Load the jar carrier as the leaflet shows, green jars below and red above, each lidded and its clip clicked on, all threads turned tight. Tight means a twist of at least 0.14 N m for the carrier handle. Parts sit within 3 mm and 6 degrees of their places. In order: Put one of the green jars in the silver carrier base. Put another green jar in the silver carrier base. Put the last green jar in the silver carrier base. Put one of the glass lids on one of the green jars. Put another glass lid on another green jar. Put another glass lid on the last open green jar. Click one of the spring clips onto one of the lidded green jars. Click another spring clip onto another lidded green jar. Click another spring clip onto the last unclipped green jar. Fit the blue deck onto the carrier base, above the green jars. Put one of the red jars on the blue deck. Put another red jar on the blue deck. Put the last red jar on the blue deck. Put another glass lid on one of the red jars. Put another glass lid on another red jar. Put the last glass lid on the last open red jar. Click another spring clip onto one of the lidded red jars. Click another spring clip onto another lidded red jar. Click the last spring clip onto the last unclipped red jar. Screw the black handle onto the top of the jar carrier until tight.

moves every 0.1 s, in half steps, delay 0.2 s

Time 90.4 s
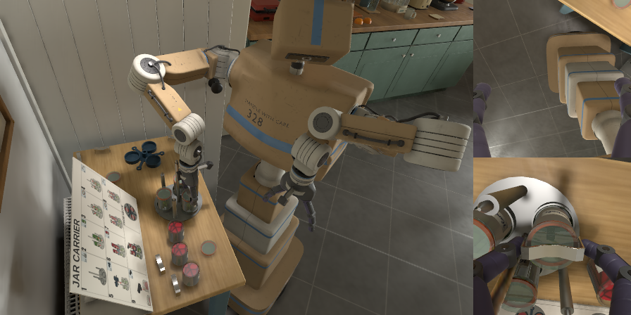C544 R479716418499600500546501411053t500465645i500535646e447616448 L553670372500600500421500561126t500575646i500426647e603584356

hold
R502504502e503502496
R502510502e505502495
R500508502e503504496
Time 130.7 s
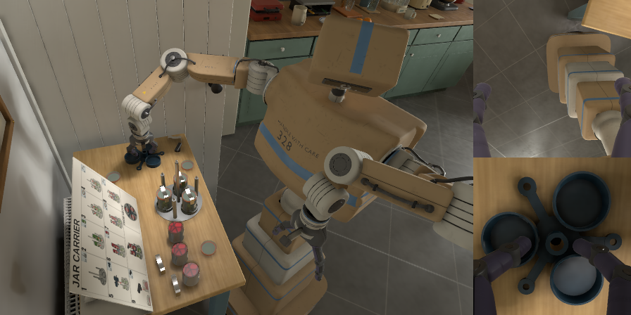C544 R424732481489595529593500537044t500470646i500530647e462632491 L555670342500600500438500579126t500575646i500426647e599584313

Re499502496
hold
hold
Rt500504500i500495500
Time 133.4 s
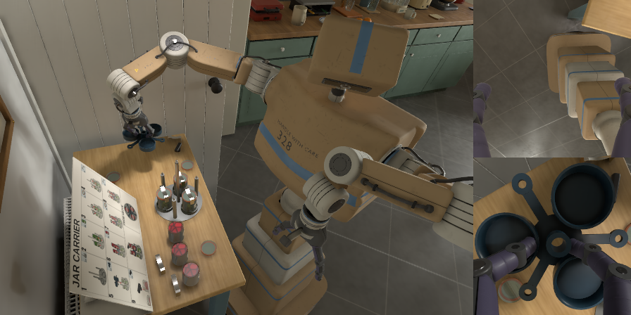C544 R428699476507595530598500478028t500477645i500521646e463610483 L555670342500600500438500579126t500575646i500426647e599584313

R543458451500536498500e509470463
R546464447500536500500e506474465
R547470443500536500500e508476467
R549474444500536498500e510476467
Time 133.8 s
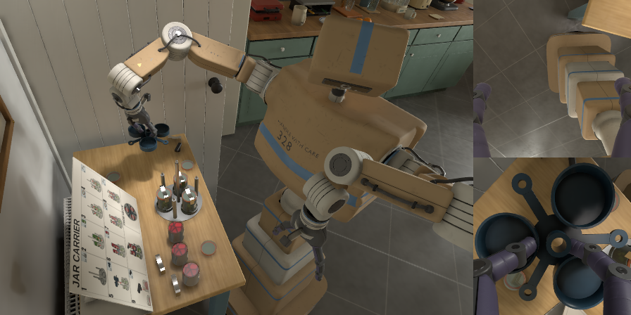C544 R437689464515595527586500449028t500477645i500521646e465602478 L555670342500600500438500579126t500575646i500426647e599584313

R544464449500536498500e514472470
R538452456500536500500e516468477
R536442460498536500500e520462481
R535440462498536498500e520464481
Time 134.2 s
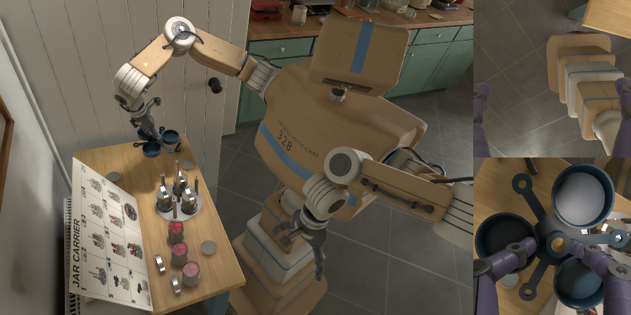C544 R445683454521595523572501430028t500477645i500521646e468595473 L555670342500600500438500579126t500575646i500426647e599584313

R533440461500536498500e520470481
R535442462500534500500e519470485
R536444458498534500500e523468488
R538450456498536498500e520472489
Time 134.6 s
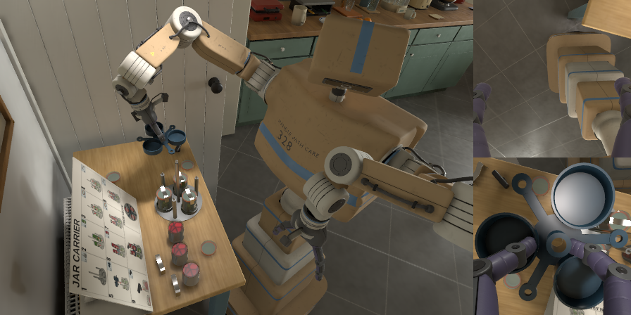C544 R452671446526595516550501413028t500477645i500521646e473587472 L555670342500600500438500579126t500575646i500426647e599584313

R543468453500536498500e511486494
R546490449500536500500e502498500
R546512449500536500500e490514508
R541528454498536500500e477530512
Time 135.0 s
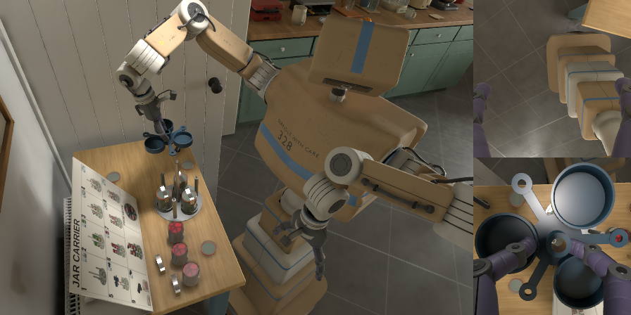C544 R460663435530595509525501403028t500477645i500521646e475583472 L555670342500600500438500579126t500575646i500426647e599584313

R528540470498532500500e473540515
R515544484498526500500e473544515
R507526495498516500500
hold
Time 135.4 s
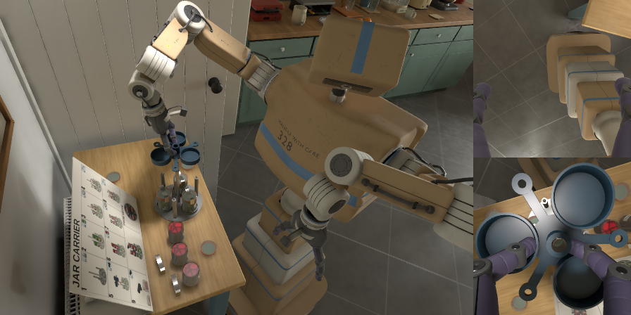C544 R468672426531595501499501400028t500477645i500521646e471591475 L555670342500600500438500579126t500575646i500426647e599584313

R502496500498500500500
hold
hold
hold
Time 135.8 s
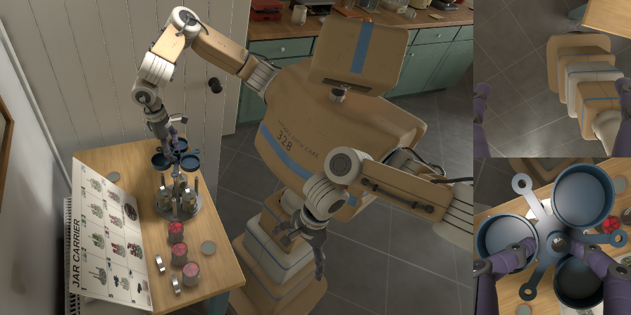C544 R468673426531595499496500400028t500477645i500521646e470592476 L555670342500600500438500579126t500575646i500426647e599584313

hold
R504496503
hold
R502496502
hold
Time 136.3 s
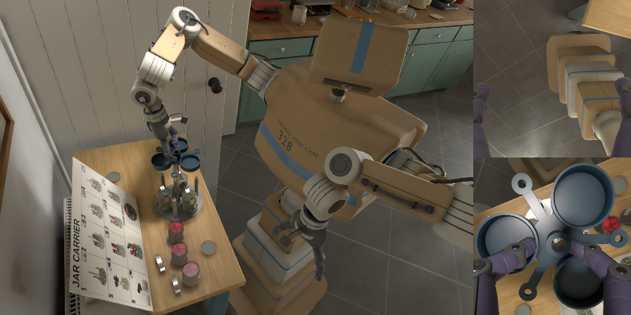C544 R468673427531595499496500400028t500477645i500521646e470592477 L555670342500600500438500579126t500575646i500426647e599584313

hold
R504496501
R504506501500504500500
R502524502498510500500
R501536504498512502500
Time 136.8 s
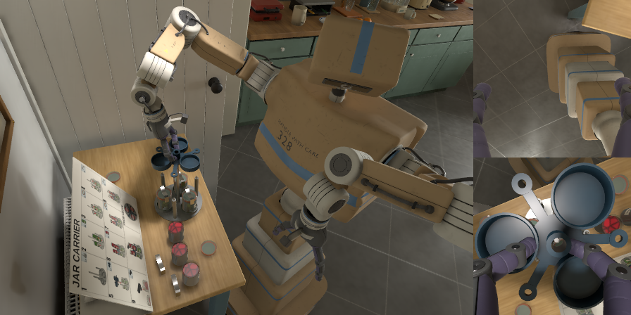C544 R468674427531595499495500400028t500477645i500521646e469593477 L555670342500600500438500579126t500575646i500426647e599584313

R502538502498506502500
R502546500
R504564501
R504572501t500520493i500470486
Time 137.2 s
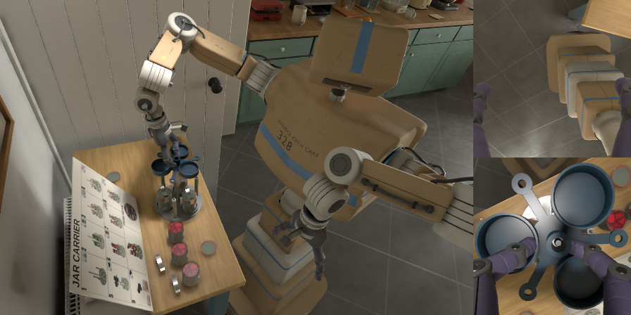C544 R467684427530595496490499400028t500477645i500521646e466599479 L555670342500600500438500579126t500575646i500426647e599584313

R502572500
R502556500
R504538501
R502520500
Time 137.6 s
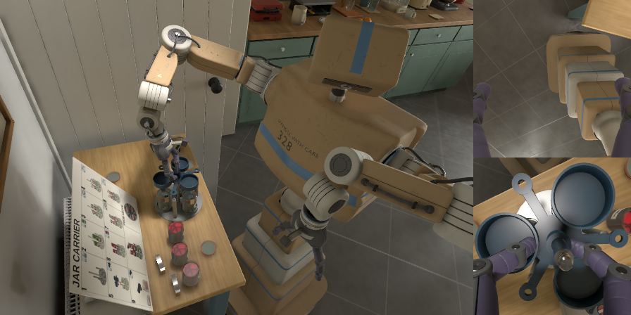C544 R467700427531595496490499400028t500477645i500521646e463608477 L555670342500600500438500579126t500575646i500426647e599584313

R502514500
R502512500
R502510500
R504504501
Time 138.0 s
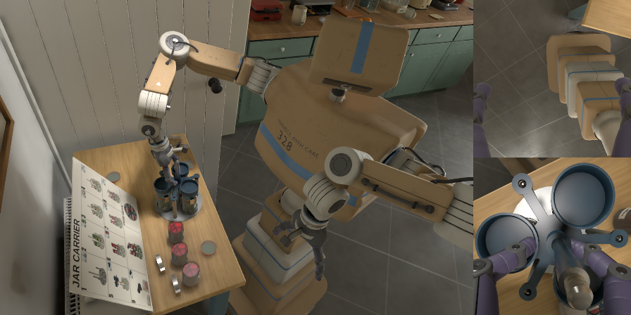C544 R467705427530595496490499400028t500477645i500521646e463611476 L555670342500600500438500579126t500575646i500426647e599584313

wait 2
R504498501t500510497i500484495
Rt500499500i500499500
R504496501t500498500i500502500
Rt500496500i500504500
R502494500t500490500i500511500
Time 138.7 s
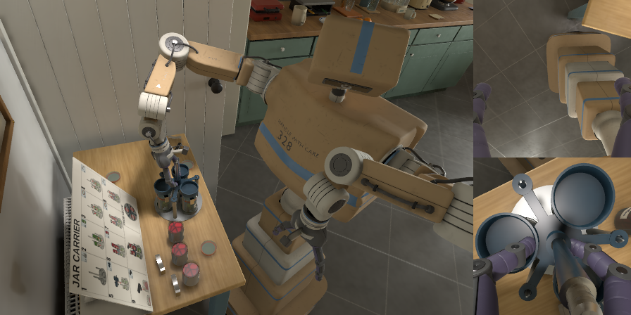C544 R467706427530595496490499400032t500474646i500523646e463612476 L555670342500600500438500579126t500575646i500426647e599584313

R502492502t500484500i500519500
R502480500t500488500i500520499
R504464501i500516499
R511452496501502504500i500503500
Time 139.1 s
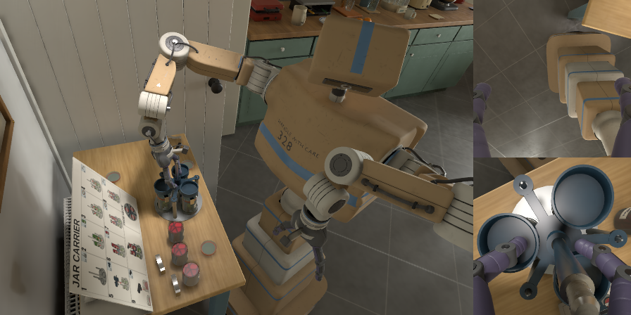C544 R467703427530595496490499400065t500460646i500541646e463611477 L555670342500600500438500579126t500575646i500426647e599584313

R521450487501506506500i500497501
R538456468502508511500
R554466451502508513500
R555482433502508513500
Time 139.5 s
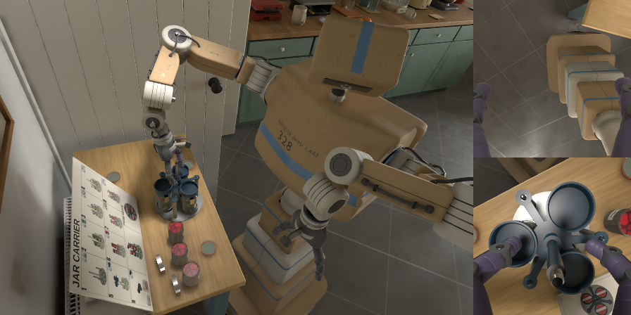C544 R471694423525597495487499401065t500459646i500542647e464605477 L555670342500600500438500579126t500575646i500426647e599584313

R547498421504508513500i500499500
R528510414504508513500
R506518412502510513500
R484530420502510513500e529514406
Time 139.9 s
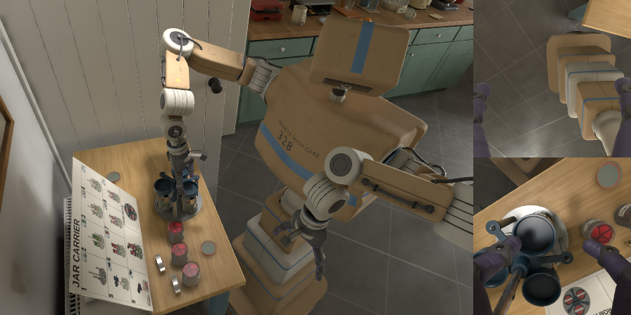C544 R480693407515599497481500402064t500459646i500540647e467604460 L555670342500600500438500579126t500575646i500426647e599584313

R470542430504508513500
R468552443501508514500
R470556462501508514500
R479554480502506511500
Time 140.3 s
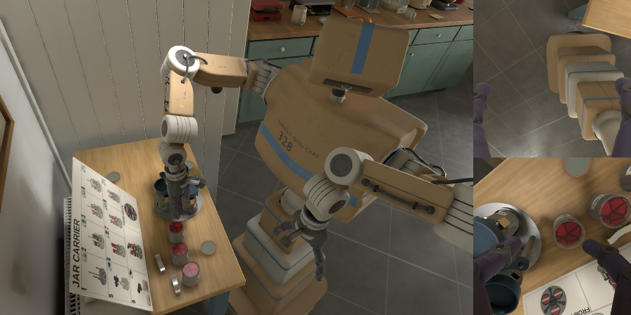C544 R475703391506600499474501403064t500459646i500540647e473609441 L555670342500600500438500579126t500575646i500426647e599584313

R489546492501504508500
R496526499499502506500
hold
hold
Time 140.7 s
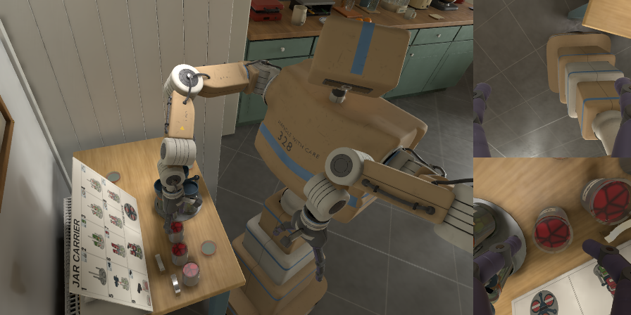C544 R472712387501600501471501404064t500459646i500540647e475616435 L555670342500600500438500579126t500575646i500426647e599584313

hold
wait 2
R499498504
hold
R499498504
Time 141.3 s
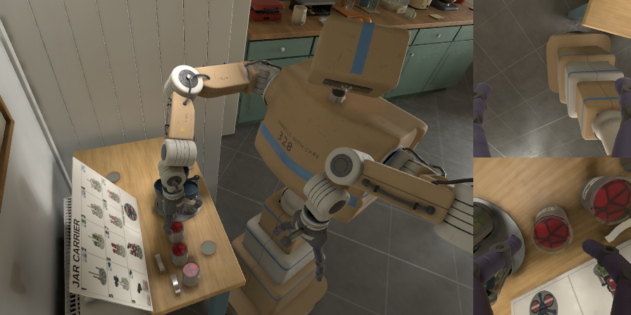C544 R472712388500600500471500404064t500459646i500540647e475616436 L555670342500600500438500579126t500575646i500426647e599584313

hold
hold
hold
R502516502
R502536502
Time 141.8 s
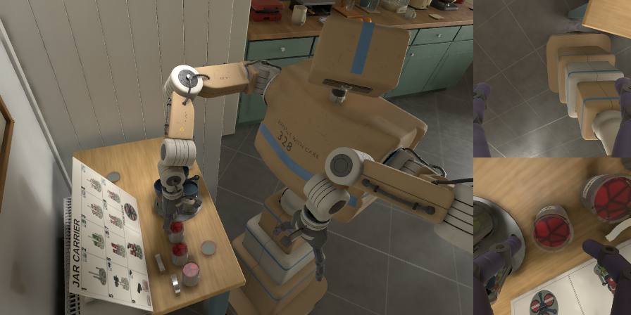C544 R471712388500600500471500404064t500459646i500540647e475616436 L555670342500600500438500579126t500575646i500426647e599584313

R502538502
R502530502
R501522504
R502514502
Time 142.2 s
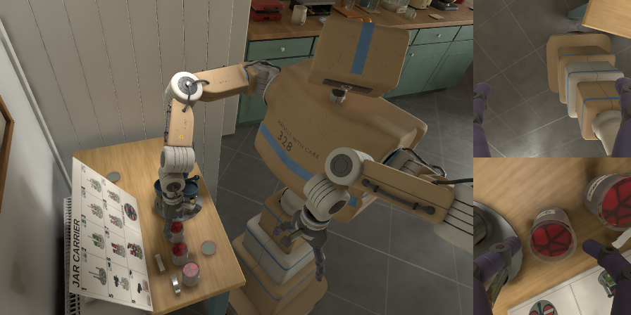C544 R471720388500600501471501404064t500459646i500540647e475621435 L555670342500600500438500579126t500575646i500426647e599584313

R502506502
hold
R502498502
hold
